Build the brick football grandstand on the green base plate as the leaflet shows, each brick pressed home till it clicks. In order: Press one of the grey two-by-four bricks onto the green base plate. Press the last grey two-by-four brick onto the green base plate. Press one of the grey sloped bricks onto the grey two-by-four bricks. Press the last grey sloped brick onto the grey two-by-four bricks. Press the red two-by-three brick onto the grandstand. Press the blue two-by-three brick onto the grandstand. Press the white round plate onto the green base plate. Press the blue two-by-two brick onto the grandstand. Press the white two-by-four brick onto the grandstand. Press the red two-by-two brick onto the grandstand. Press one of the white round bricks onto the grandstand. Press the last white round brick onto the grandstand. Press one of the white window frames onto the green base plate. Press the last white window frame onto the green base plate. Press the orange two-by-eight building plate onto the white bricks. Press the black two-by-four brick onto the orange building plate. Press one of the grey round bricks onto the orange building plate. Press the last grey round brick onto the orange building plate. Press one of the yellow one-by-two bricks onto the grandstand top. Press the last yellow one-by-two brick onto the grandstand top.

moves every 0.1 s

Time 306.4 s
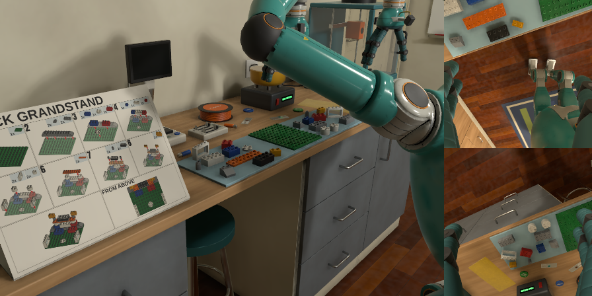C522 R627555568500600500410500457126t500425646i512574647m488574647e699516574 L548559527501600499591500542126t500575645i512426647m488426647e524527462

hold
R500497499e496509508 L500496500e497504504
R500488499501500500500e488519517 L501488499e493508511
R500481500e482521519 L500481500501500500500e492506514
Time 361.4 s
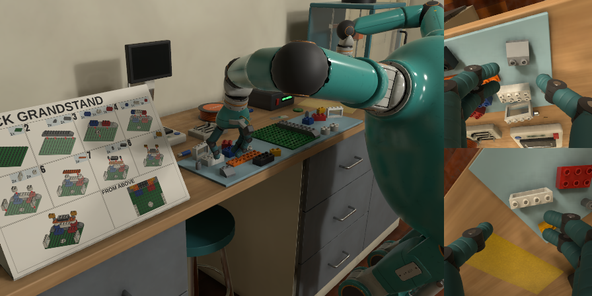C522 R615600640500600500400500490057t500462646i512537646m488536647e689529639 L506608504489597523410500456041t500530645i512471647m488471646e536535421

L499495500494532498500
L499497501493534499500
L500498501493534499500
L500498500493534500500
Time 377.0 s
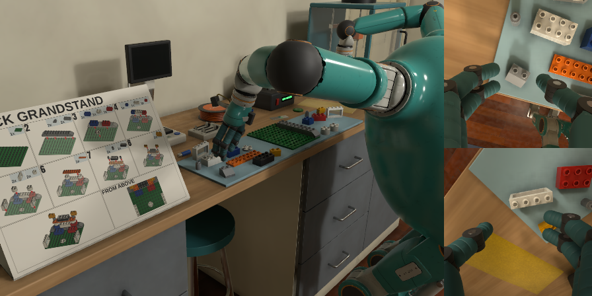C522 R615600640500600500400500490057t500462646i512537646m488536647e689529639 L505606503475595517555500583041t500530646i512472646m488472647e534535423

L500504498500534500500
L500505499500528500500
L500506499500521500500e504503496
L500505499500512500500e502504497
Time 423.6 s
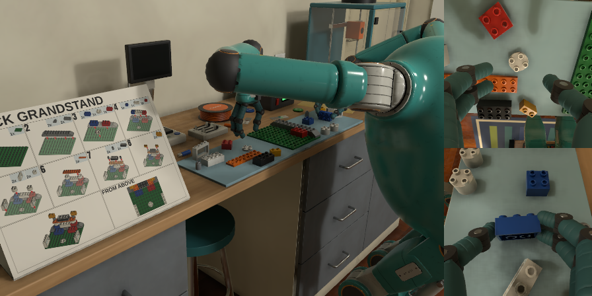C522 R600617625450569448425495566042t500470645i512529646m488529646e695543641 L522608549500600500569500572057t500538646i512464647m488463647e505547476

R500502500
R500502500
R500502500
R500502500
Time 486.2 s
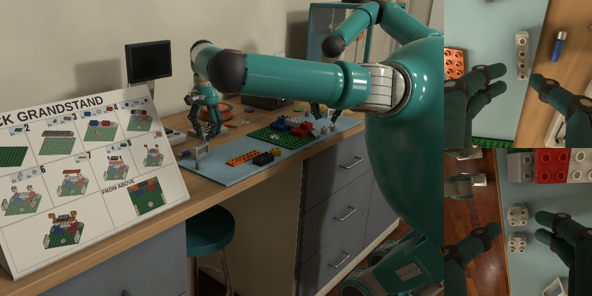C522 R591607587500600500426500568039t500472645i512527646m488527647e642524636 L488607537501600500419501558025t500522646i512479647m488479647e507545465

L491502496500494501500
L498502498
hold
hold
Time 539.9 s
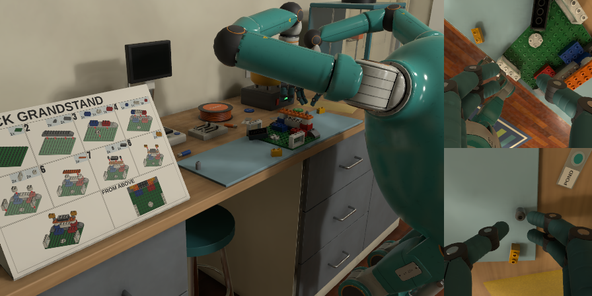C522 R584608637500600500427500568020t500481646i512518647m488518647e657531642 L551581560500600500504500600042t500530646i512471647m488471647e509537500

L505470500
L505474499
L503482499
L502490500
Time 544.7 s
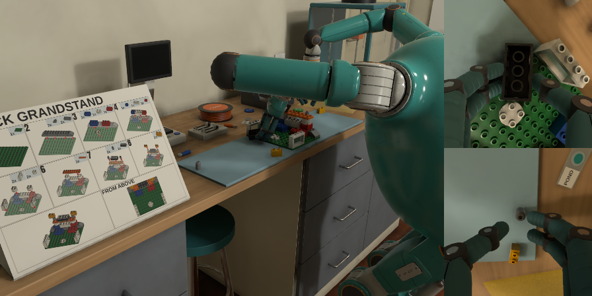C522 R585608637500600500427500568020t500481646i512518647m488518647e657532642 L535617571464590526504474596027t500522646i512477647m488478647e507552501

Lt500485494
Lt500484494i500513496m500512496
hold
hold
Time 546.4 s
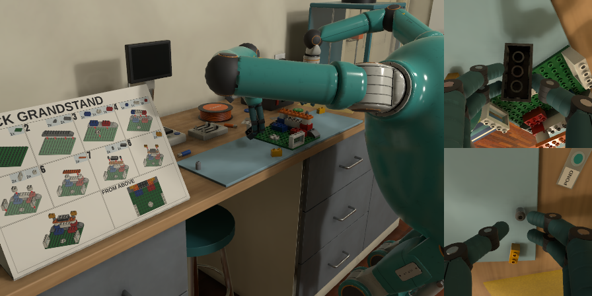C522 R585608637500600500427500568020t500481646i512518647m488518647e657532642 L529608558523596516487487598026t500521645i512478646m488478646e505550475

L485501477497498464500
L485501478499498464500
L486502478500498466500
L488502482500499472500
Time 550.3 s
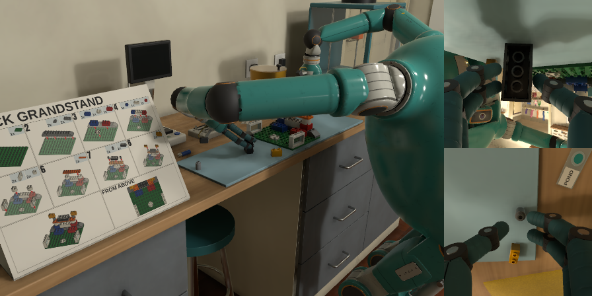C522 R585608637500600500427500568020t500481646i512518647m488518647e657531642 L521614545580557517478501598037t500527646i512472647m488473647e505563469

L500500500499500503500
L501499500498500509500
L501497501496499515500
L502497501495499520500
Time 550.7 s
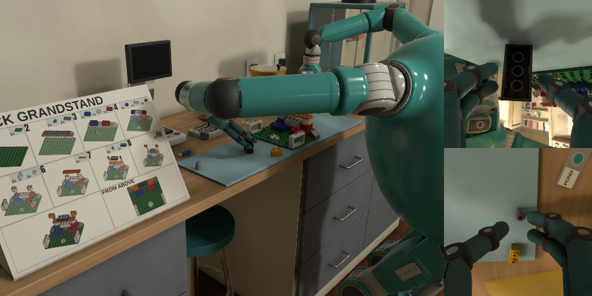C522 R584608637500600500427500568020t500481646i512518647m488518647e657531642 L521614545572567515478502597045t500532646i512470647m488469647e506560468

L503498500494499524500
L504498501494499527500
L504498501493499530500
L504498501492499533500
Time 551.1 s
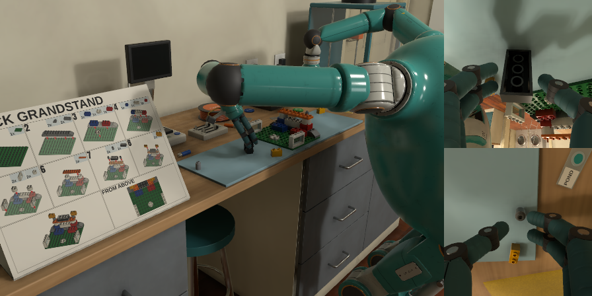C522 R585608637500600500427500568020t500481646i512518647m488518647e657531642 L522614545541591508476503597046t500532646i512469647m488469647e506551467

L504498501491499534500
L505499501491499535500
L505500502491499536500
L504500502492499535500e500494545
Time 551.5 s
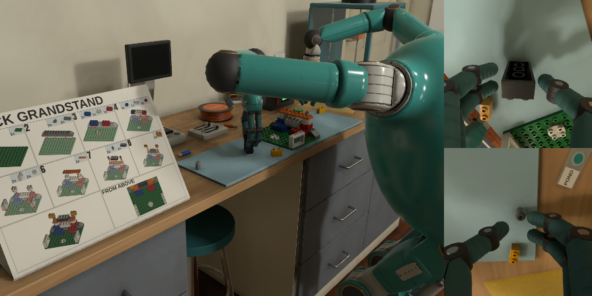C522 R585608637500600500427500568020t500481646i512518647m488518647e657531642 L523613545490599494474503596046t500532646i512469647m488469647e505547478

L504501502492499534500e503496552
L504502502492499532500e508492557
L504502502493499529500e513486557
L503501501494499526500e518483554
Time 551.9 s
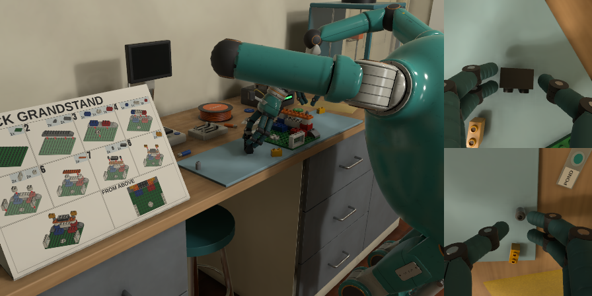C522 R584608637500600500427500568020t500481646i512518647m488518647e657531642 L523614545446583483472501596046t500532646i512469647m488469647e508543501

L503502501495499523500e521488551
L502501501496499519500e521490543
L502502500496499513500
L501499500498500506500e508495514
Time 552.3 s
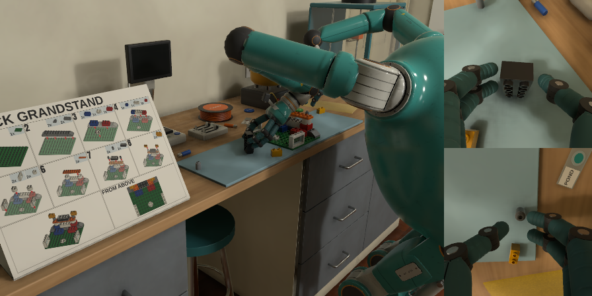C522 R585608637500600500427500568020t500481646i512518647m488518647e657532642 L524613546425563478471500596046t500532646i512469647m488469647e516539519

L500501499
hold
hold
hold
L501500501
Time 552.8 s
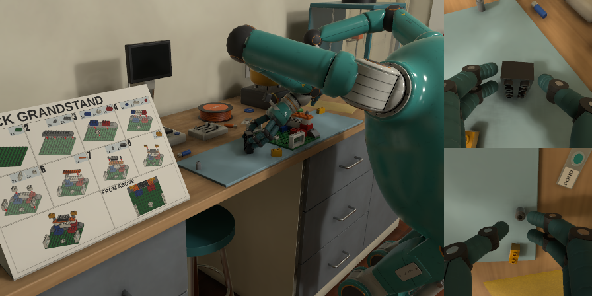C522 R585608637500600500427500568020t500481646i512518647m488518647e657532642 L524614546425562477471500596046t500532646i512469647m488469647e517538520

Lt500495500i500505500m500504500e503495504
L501500500i500506500m500505500
Lt500495500m500505500
Lt500495500i500506500m500505500
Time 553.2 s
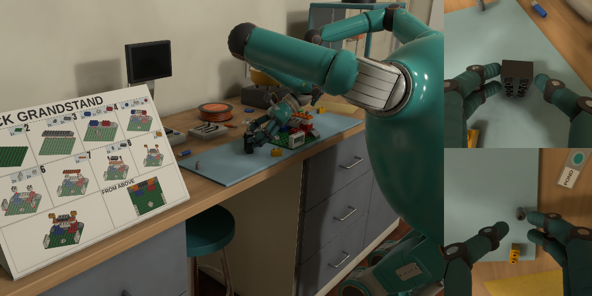C522 R585608637500600500427500568020t500481646i512518647m488518647e657531642 L524614546425562477471500596037t500527646i512474647m488473647e518537521

Lt500495500i500506500m500505500
Lt500495500i500506500m500505500
Lt500497500i500506500m500505500
Lt500497499i500503499m500502499
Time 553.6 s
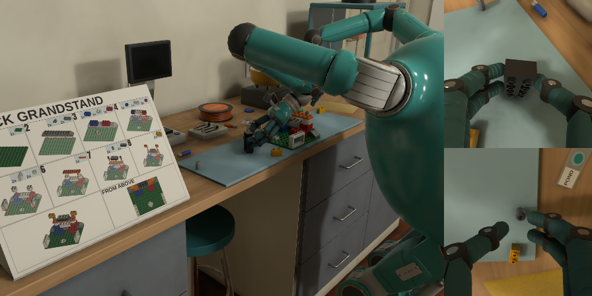C522 R585608637500600500427500568020t500481646i512518647m488518647e657531642 L524613546425562477471500596029t500524646i512479647m488477647e518537521

Lt500491497i500506497m500505498
Lt500486495i500510496m500509497
Lt500485494i500511496m500510497
Lt500485495m500510497
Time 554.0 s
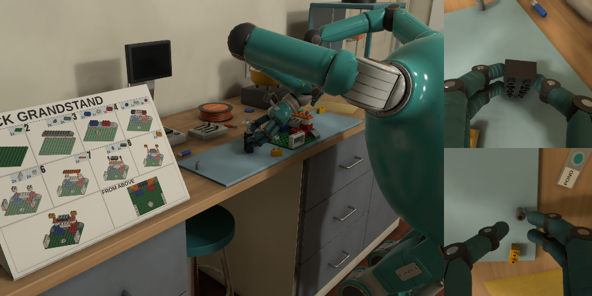C522 R585608637500600500427500568020t500481646i512518647m488518647e657531642 L524614546425562477471500596027t500522645i512479646m488478646e518537521

Lt500486495
hold
Li500512496
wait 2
L500498500e501496500
L499495500501500498500e502489497
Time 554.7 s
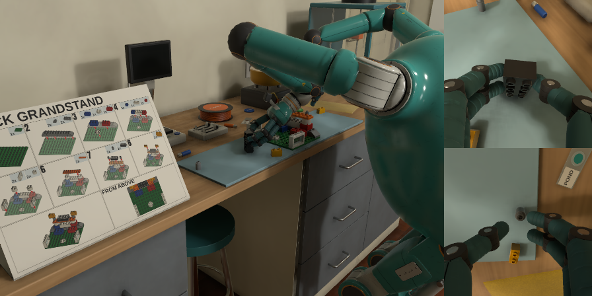C522 R584608637500600500427500568020t500481646i512518647m488518647e657531642 L524613546425562478471500596027t500522645i512479646m488478646e518536521

L498494500502500492500e497481485
L497495499504500485500e491480470
L496495498506500478500
L495496498508500472500
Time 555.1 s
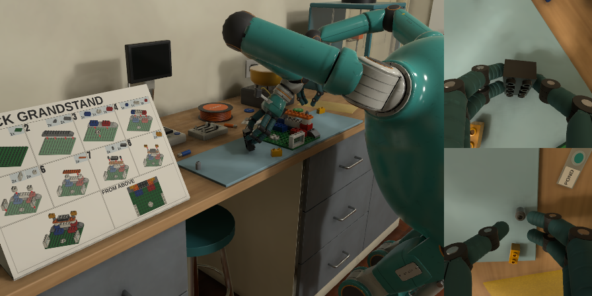C522 R585608637500600500427500568020t500481646i512518647m488518647e657532643 L523611545443581483471500596027t500522645i512479646m488478646e514529509

L494499498509500468500e479505430
L493502498509501464500
L492504497510501463500
L492506498511500463500
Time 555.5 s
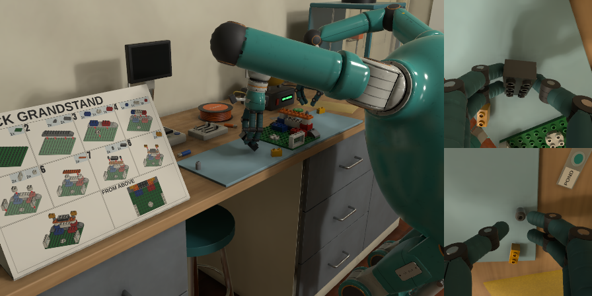C522 R585608637500600500427500568020t500481646i512518647m488518647e657531642 L522613545492600496471501596027t500522645i512479646m488478646e508533480

L493507498510500465500
L493509499509501468500
L494510499508501472500
L496509500507500476500
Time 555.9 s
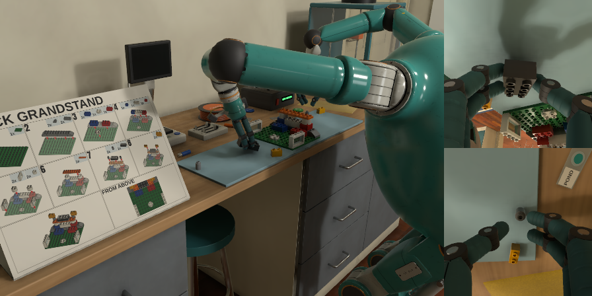C522 R585608637500600500427500568020t500481646i512518647m488518647e657531642 L520616544536593509472501596027t500522645i512479646m488478646e507540468

L498508500505500483500
L499508499504501489500
L500506499502500494500
L500504500
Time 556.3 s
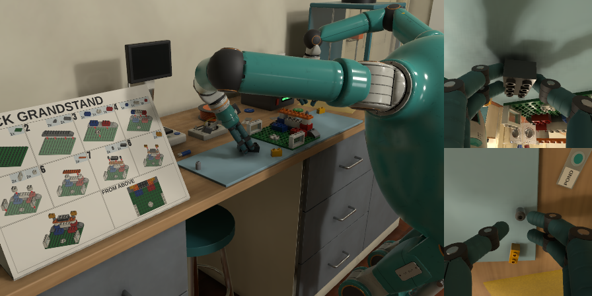C522 R584608637500600500427500568020t500481646i512518647m488518647e657531642 L520619544550586514472501596027t500522645i512479646m488478646e507545467

hold
hold
hold
L500500500500501500500t500493498i500506499m500505499
Lt500499500i500501500m500501500
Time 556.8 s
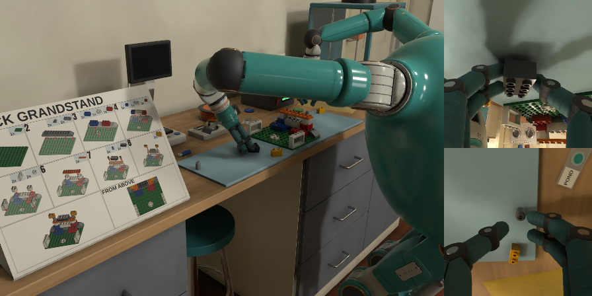C522 R585608637500600500427500568020t500481646i512518647m488518647e657531642 L520619544550586514472501596027t500523645i512479647m488478646e507545467

Lt500502500i500498500m500498500
Lt500502500i500497500m500497500
Lt500503500i500496500m500496500
Lt500506500i500492500m500494500
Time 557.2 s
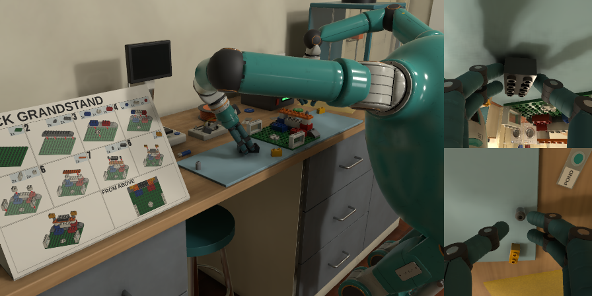C522 R585608637500600500427500568020t500481646i512518647m488518647e657531642 L520619544550586513472501596034t500526645i512476647m488474647e506545468

Lt500505500i500492500m500496500
Li500492500
Li500494500m500499500
hold
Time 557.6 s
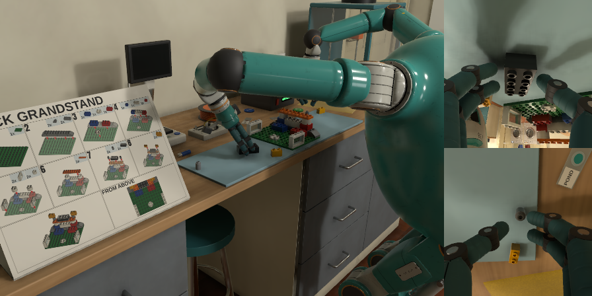C522 R585608637500600500427500568020t500481646i512518647m488518647e657531642 L520619544550586513472501596044t500530646i512468646m488471647e506545468

hold
Li500499500
L500500500500501501500
L501498500499501505500i500501500
L502497501498501509500e502489501
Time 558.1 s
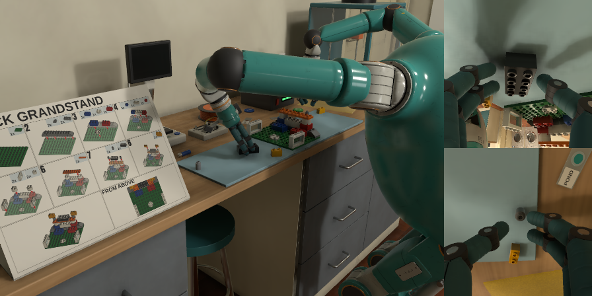C522 R584608637500600500427500568020t500481646i512518647m488518647e657531642 L520619544546588512473501596044t500530646i512468646m488471647e507544468

L503496501496501516500i500503500
L505497501494502522500
L505498502494502524500
L505500502495502524500
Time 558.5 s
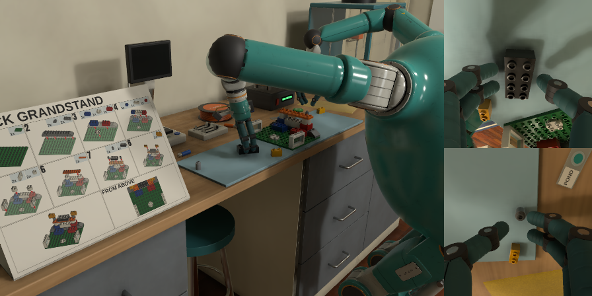C522 R585608637500600500427500568020t500481646i512518647m488518647e657531642 L521618545516599503476501597043t500530646i512470646m488471647e507539471

L504501502496501519500
L503502502498501513500
L501501501499501507500
hold
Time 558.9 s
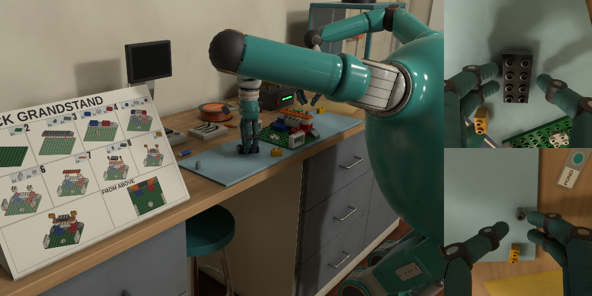C522 R585608637500600500427500568020t500481646i512518647m488518647e657531642 L522618545499600500478500597043t500530646i512470646m488471647e507536476

L500500500
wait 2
L501501500499499499500t500495500i500505500m500505500
hold
Lt500495500i500505500m500505500
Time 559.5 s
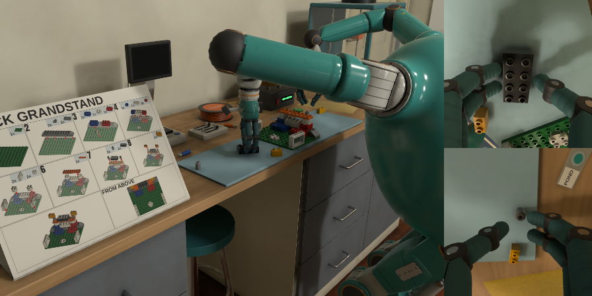C522 R585608637500600500427500568020t500481646i512518647m488518647e657531642 L522619545500600499477501597035t500526645i512474646m488475647e507537476

Lt500495500i500505500m500505500
Lt500495500i500505500m500505500
Lt500495500i500505500m500505500
Lt500497499i500502499m500502499
Lt500491497i500506498m500506498
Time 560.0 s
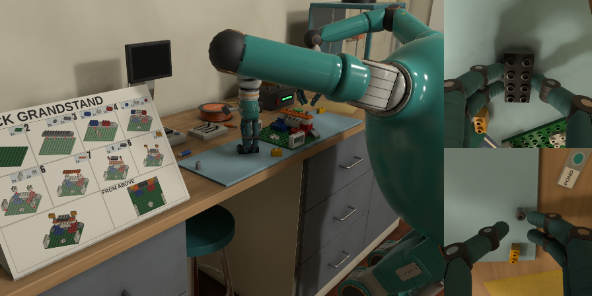C522 R585608637500600500427500568020t500481646i512518647m488518647e657531642 L522619545500600499477501597029t500523646i512477647m488478647e507537476

Lt500485494i500510496m500511496
Lt500484494i500512496m500513496
L501499500t500484494i500512496m500513496
L504492503500503500500
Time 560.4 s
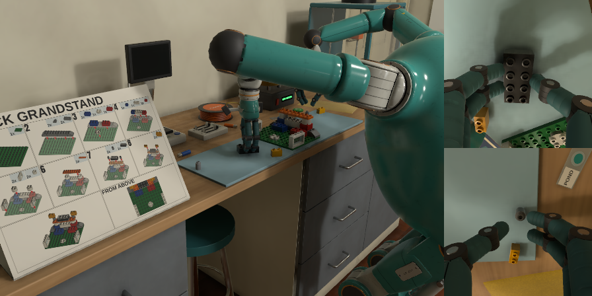C522 R585608637500600500427500568020t500481646i512518647m488518647e657531642 L522618545500600499477501597026t500522645i512478646m488478646e507537476

L509484509500506500500
L518479518500512500500
L526477527500517500500e504487531
L533477534500522500500
